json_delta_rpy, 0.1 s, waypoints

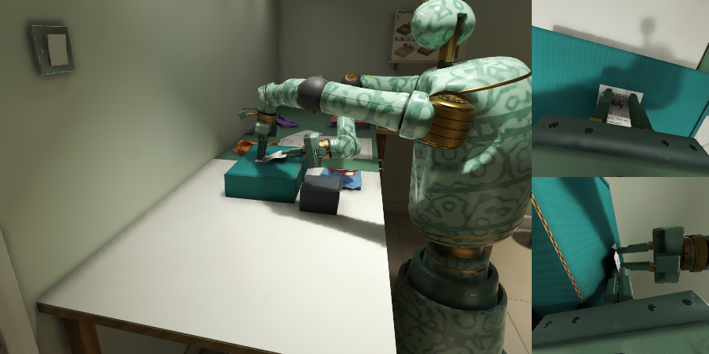R 576 6 885, 96 20 -18, 17 7 98, 0. L 663 22 875, 15 3 -99, 21 -98 0, 30. Base. Camera 138 1114 1266, 39 -84 -37, -91 -42 0

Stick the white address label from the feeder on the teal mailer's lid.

{"right": {"position": {"x": -0.1, "y": 0.0, "z": 0.1}, "rotation": {"roll": 0.2, "pitch": -0.7, "yaw": 0.2}}, "left": {"position": {"x": 0.0, "y": 0.0, "z": -4.0}, "rotation": {"roll": 0.0, "pitch": -0.5, "yaw": 0.0}, "grip": 0.28}, "base": {"forward": 0.2, "left": -0.1, "turn_left": 0.0}}
